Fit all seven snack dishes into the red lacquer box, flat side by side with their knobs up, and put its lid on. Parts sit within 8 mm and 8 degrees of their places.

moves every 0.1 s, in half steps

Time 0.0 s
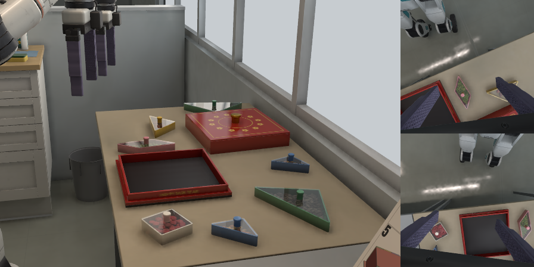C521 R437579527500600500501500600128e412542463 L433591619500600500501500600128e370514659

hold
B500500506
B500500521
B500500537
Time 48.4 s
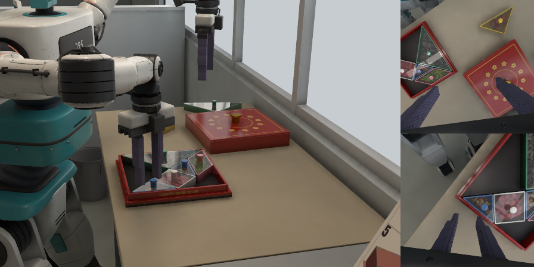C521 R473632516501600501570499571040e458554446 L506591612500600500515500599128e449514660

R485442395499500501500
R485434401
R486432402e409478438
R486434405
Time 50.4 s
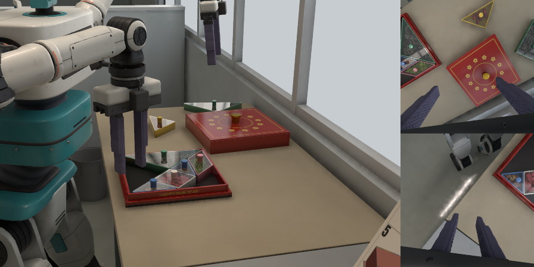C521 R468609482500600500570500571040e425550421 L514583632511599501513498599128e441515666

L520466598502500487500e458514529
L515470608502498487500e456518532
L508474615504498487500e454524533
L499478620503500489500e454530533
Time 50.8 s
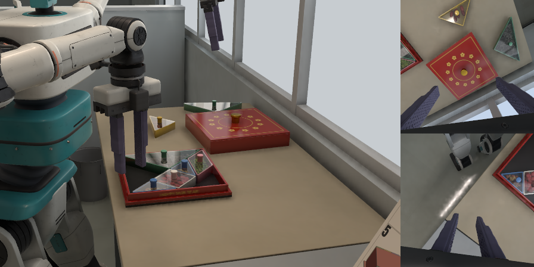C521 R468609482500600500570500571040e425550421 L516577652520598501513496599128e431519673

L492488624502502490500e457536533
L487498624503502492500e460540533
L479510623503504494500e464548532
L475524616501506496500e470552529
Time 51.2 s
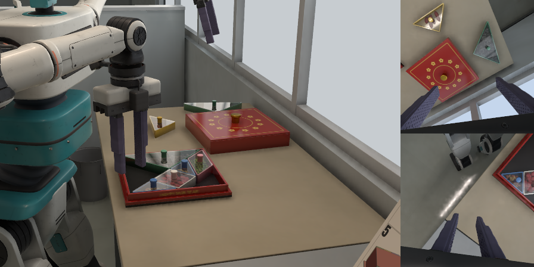C521 R468609482500600500570500571040e425550421 L512577682527596500515495599128e422529681

L473538607501508499500e478556526
L473548596501512501500e485558522
L475558583500516503500e494558520
L478566572501518504500e500560517
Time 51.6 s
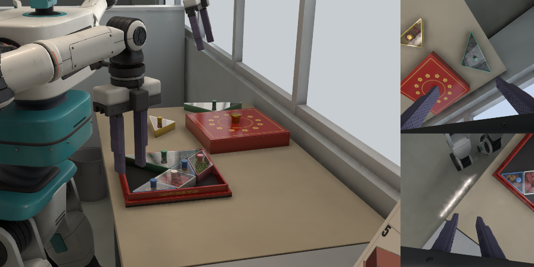C521 R468609482500600500570500571040e425550421 L506588702526596496526496597128e418542686

L483570558500522506500e510558513
L488572542501524507500e518558510
L495570530503526509500e528552506
L502566520503530509500e532546502
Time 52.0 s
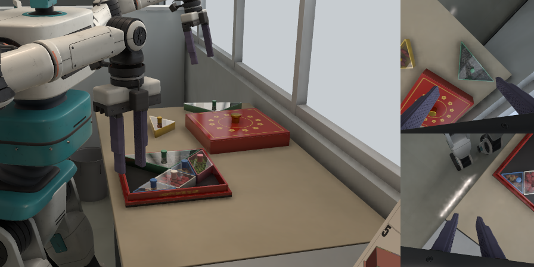C521 R468609482500600500570500571040e425550421 L504601709522597492542498591128e422555688

L507560513503532509500e535540499
L510550507504532507500e540532498
L514542503504532507500e541526494
L517532500506532509500e541522491
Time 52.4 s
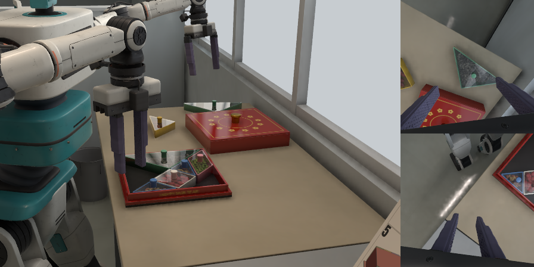C521 R468609482500600500570500571040e425550421 L507614711512599489565500576128e430562688

Re499496501 L518524499507532507500e540512489
Re499498501 L518514499508530506500e537504489
L520504500508528506500e537502489
Re499498501 L517500500508526506500e533498488
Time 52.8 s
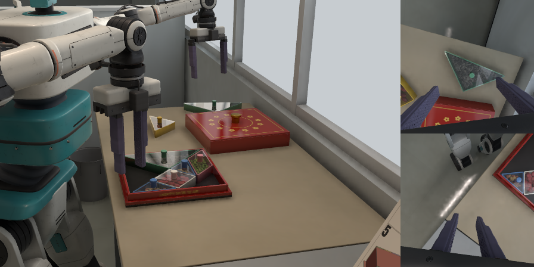C521 R468609482500600500570500571040e425549421 L510616711506599492579500561128e439564685

L516498502507524504500e528494489
L514492503507520504500e526494489
Re500500500 L511490503507518504500e521490490
L510490504508514503500
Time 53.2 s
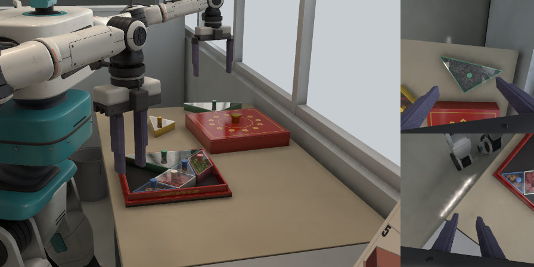C521 R468609482500600500570500571040e424549421 L513615712502600497588500547128e445562683

L508490503506512503500
L506492503504508501500
L504494501503506500500
hold
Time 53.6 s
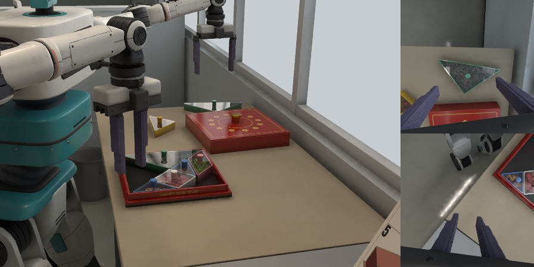C521 R468609482500600500570500571040e424549421 L515613712500600500591500541128e447562682

hold
hold
L500518500500500500460
L499538501500500500460
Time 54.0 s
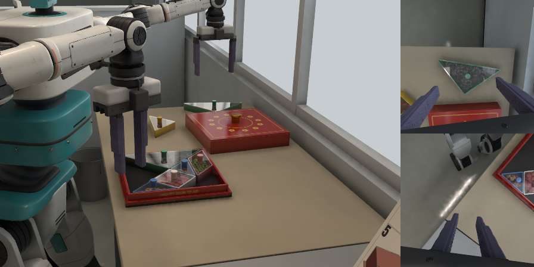C521 R468609482500600500570500571040e424549421 L515616712500600500591500541128e447562682

L500558503500500500460
L501572501500500500460
L500576500500500500460
L500570500500500500460
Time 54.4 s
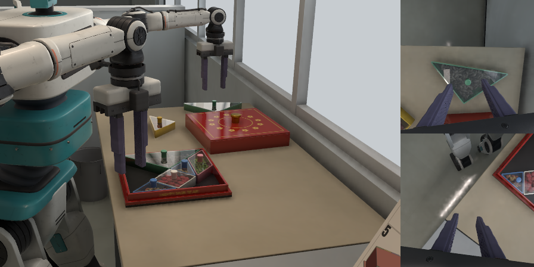C521 R468609482500600500570500571040e424549421 L515631712500600500591500541054e446565683

L500550500500500500476
L500530500
L500512500
hold
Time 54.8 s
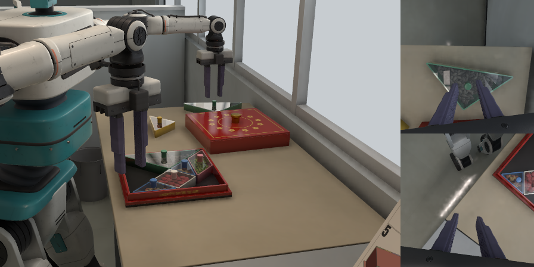C521 R468609482500600500570500571040e424549421 L515637712500600500591500541040e446567683

L500500500
hold
L500502500
L501508496
L506516492
L504526493
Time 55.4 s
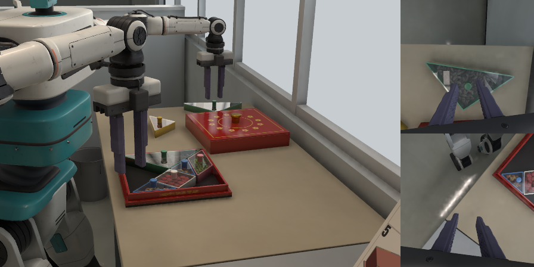C521 R468609482500600500570500571040e424549421 L515638712500600500591500541040e446568683

L501532496e506498500
L501526499e500500497
L501514501499500499460e503500500
L499508501e499504499
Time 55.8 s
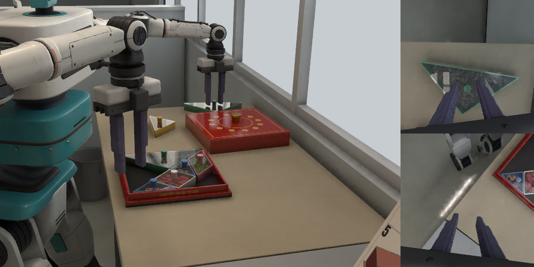C521 R468609482500600500570500571040e424549421 L515644711500600500591500540040e447568682

Le497504500
hold
hold
L500500500
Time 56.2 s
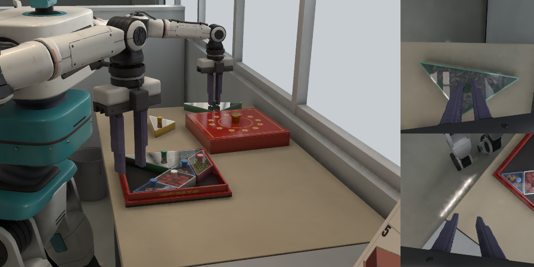C521 R468609482500600500570500571040e424549421 L515644711500600500591500540017e447568682

L500496500
L500474500
L500442500
L500408497500498500500
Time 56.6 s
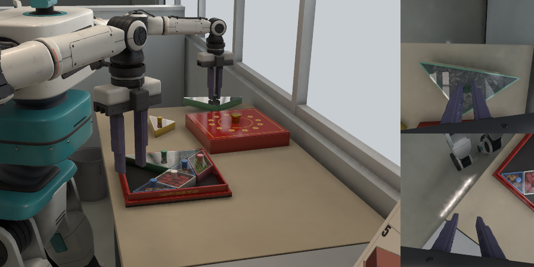C521 R468609482500600500570500571040e424549421 L515636711500600500591500541017e446567683

L497392489500494500500
L490412452500484500500
L477444413500472500500
L472474391500466500500
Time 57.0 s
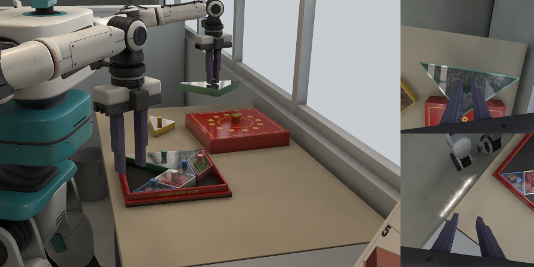C521 R468609482500600500570500571040e425549422 L513621701500600501586499551017e440564685

L470492382497464500500
L468500381496464501500
L465500381497464503500
L465500381497464503500
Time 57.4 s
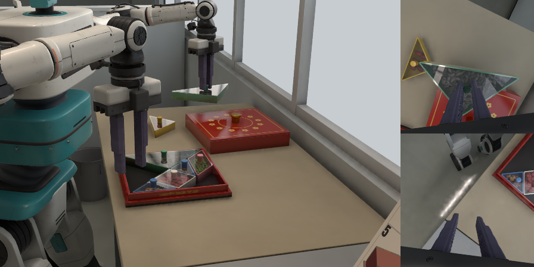C521 R468609482500600500570500571040e425549422 L506619673500600501566499575017e433563687

L465500381499466501500
L465500381497466500500
L462500381497464500500
L462500381496464501500
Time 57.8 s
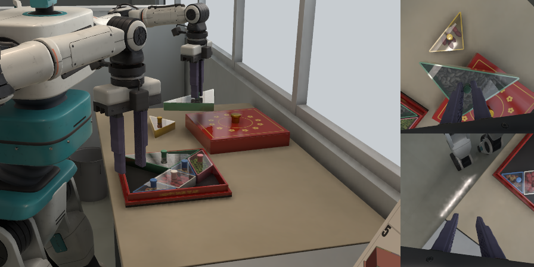C521 R468609482500600500570500571040e425549422 L498619648501600501544498590017e434563687

Re499500501 L462500381497466503500e541498488
L462500381497466503500
L461498379499464501500
L457500380499464501500
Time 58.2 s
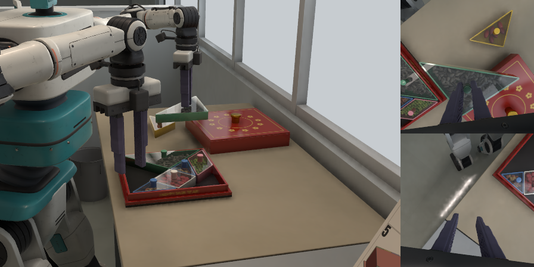C521 R468609482500600500570500571040e424549422 L492619626501600501522499597017e445563683

L457500383497464500500
L457500383496464501500
L455500382497466503500
L455500382499466501500
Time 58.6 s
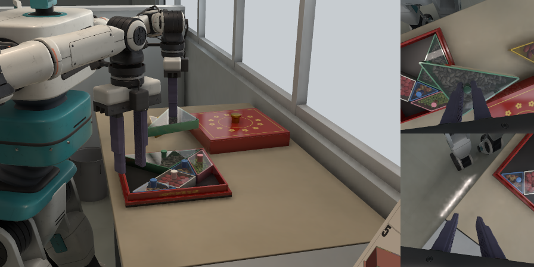C521 R468609482500600500570500571040e424549422 L483619601501600501496499600017e463563672

L455500385499466501500
L453500385497464503500
L453500385497464503500
L453500385497466500500e564484377
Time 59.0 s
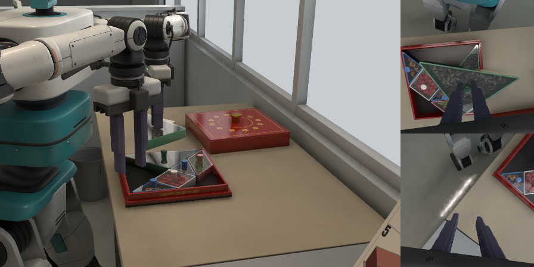C521 R468609482500600500570500571040e424549422 L473620576500600501469499595017e482562650

Re501506499 L452504387497466500500e550484374
L458526404499468501500
L467550426499474501500
L481558457497486500500
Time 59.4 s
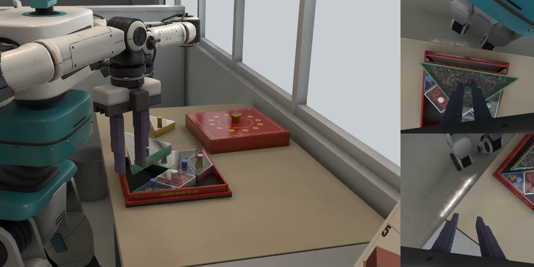C521 R468609482500600500570500571040e425549421 L464627555500600501447499585017e491562626

L493550484
L499534499
L500518500
hold
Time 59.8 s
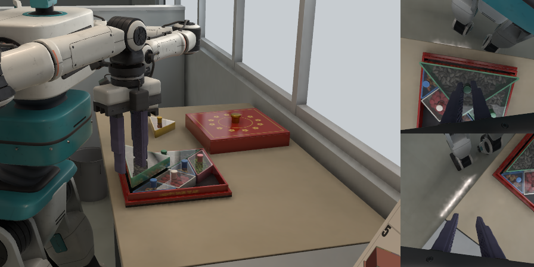C521 R468609482500600500570500571040e425549421 L464633554500600500447500585017e491567624

hold
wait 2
L497502500
L496506499
L496510499
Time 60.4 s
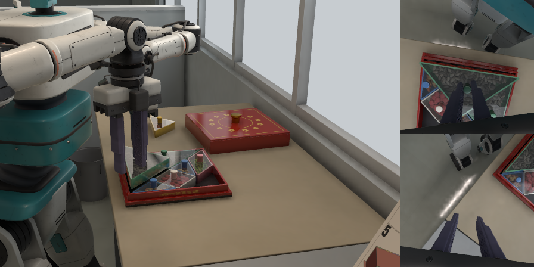C521 R468609482500600500570500571040e425549421 L464634554500600500447500585017e491567624

L497510500
L500510500
L500508500
L500508500
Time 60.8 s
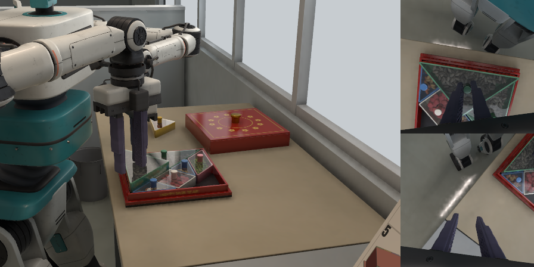C521 R468609482500600500570500571040e425549421 L464637554500600500447500585017e491569624

L500510500
L500510500
L500510500
L500510500
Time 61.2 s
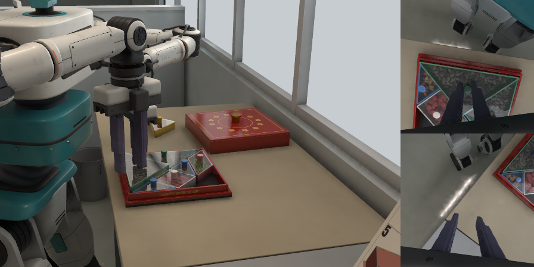C521 R468609482500600500570500571040e425549421 L464639554500600500447500585017e491570624

L500510500
L500508500
L500510500500500500523
L500508500
